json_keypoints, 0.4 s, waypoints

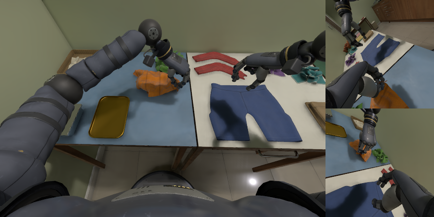R 459 -291 162, 0 0 -100, 82 57 0, 40, tips 15 19 124, 23 74 125, 6 74 125, -10 40 66, -21 39 59. L 505 -61 101, 0 0 -100, 19 98 0, 0, tips 16 -42 122, 23 -55 124, 6 -54 124, -10 -43 56, -22 -42 51. Base. Head 0 57. Camera 120 0 516, 54 0 -84, 0 -100 0
{"right": {"points": [458.9, -290.6, 282.5, 434.2, -307.8, 162.5, 483.6, -273.7, 162.5], "thumb": [15.4, 19.3, 124.4], "index": [23.4, 74.4, 125.3], "middle": [6.1, 74.3, 124.8], "ring": [-9.6, 40.1, 65.8], "little": [-21.1, 39.0, 59.3]}, "left": {"points": [504.8, -61.0, 221.5, 506.8, -50.8, 101.5, 502.9, -70.5, 101.5], "thumb": [16.1, -42.0, 122.3], "index": [23.2, -55.4, 124.3], "middle": [5.9, -53.7, 123.7], "ring": [-10.0, -43.2, 56.0], "little": [-21.9, -42.1, 50.8]}, "base": [0.0, 0.0, 0.000], "head": [-0.001, 1.000]}

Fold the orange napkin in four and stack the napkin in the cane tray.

{"right": {"points": [458.9, -290.6, 282.5, 434.3, -307.7, 162.5, 483.5, -273.6, 162.5], "thumb": [15.3, 19.5, 124.4], "index": [23.4, 74.7, 125.2], "ring": [-9.7, 40.1, 65.9], "little": [-21.1, 39.1, 59.5]}, "left": {"points": [493.1, -88.5, 183.0, 494.4, -79.1, 63.0, 491.2, -98.9, 63.1], "thumb": [16.1, -44.8, 121.3], "index": [22.5, -53.9, 124.2], "middle": [5.8, -52.6, 123.1], "ring": [-10.3, -42.7, 55.6], "little": [-21.2, -41.3, 51.5]}, "base": [-0.2, 0.0, 0.000]}
